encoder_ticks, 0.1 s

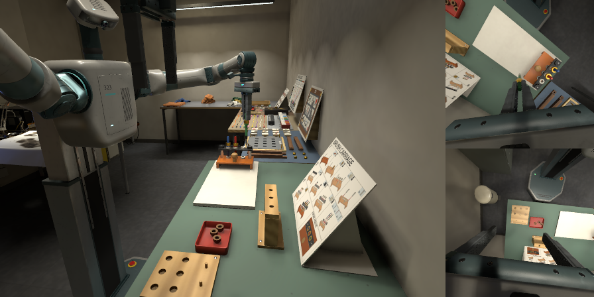R joints 135 58 -100 110 -58 108 -125, 463 -347 512, 0 0 -100, 0 100 0, 128. L joints 94 57 -81 108 96 -101 99, 566 340 309, 0 0 -100, -74 68 0, 11. Torso joints 760. Base. Camera 698 -831 528, -20 93 -30, 98 20 -3
3586,2710,905,3294,1391,3279,620,128,3119,2693,1131,3273,3141,898,3177,11,760,0,0,2048

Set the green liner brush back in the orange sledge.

3586,2709,905,3294,1391,3279,620,128,3112,2787,1142,3269,3134,883,3078,0,760,0,0,2048
